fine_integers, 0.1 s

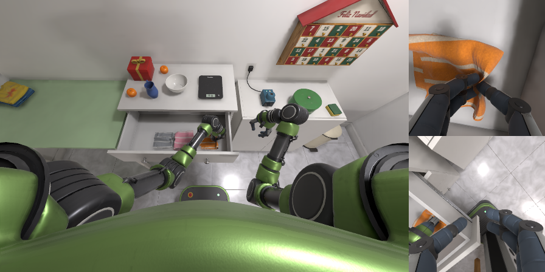R 444 -292 1022, 0 0 -100, -65 -76 0, 29, tips 0 -24 145, 12 22 146, -12 22 147. L 495 -80 805, 0 10 -99, 0 -99 -10, 0, tips 0 8 145, 12 -5 147, -12 -4 147. Base. Head 0 64. Camera 95 -1 1683, 43 0 -90, 0 -100 0
44394,-29191,102193,-29475,10791,50,2854,0,-2351,14547,1151,2205,14648,-1151,2222,14685,49465,-8016,80472,-30371,71,-51,0,0,774,14536,1152,-479,14715,-1152,-416,14653,0,0,0,20,11205

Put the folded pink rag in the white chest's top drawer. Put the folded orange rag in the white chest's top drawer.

44397,-29197,102191,-29478,10792,47,2824,0,-2383,14561,1151,2171,14638,-1152,2246,14694,49486,-8029,80448,-30377,70,-50,0,0,-276,13886,1151,321,14215,-1151,184,14203,11,16,0,27,11203
